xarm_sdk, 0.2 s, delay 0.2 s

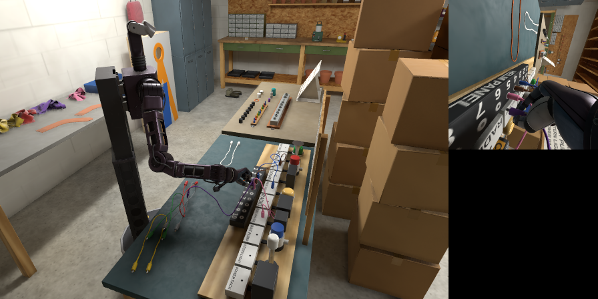R 411 -509 90, 68 -40 -61, 50 86 0, 3, tips 13 28 104, 13 50 105, 6 38 54, -8 36 48, -18 35 44. Base. Camera -35 -1387 838, 30 81 -50, 94 -35 -2
arm.set_servo_cartesian([410.8, -508.8, 89.9, 179.9, 52.2, 149.7])
arm.set_gripper_position(35)
arm.move_thumb(13.5, 27.7, 104.2)
arm.move_index(13.2, 49.8, 105.2)
arm.move_middle(5.8, 37.5, 53.7)
arm.move_ring(-8.4, 35.6, 48.1)
arm.move_little(-18.0, 34.7, 43.6)
base.move(0.0, 0.0, 0.0)

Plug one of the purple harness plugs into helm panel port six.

arm.set_servo_cartesian([409.5, -509.2, 90.4, 179.9, 52.2, 149.7])
arm.set_gripper_position(0)
arm.move_thumb(13.2, 34.4, 102.1)
arm.move_index(14.2, 43.3, 103.1)
arm.move_middle(5.8, 37.6, 53.9)
arm.move_little(-17.7, 34.7, 43.7)
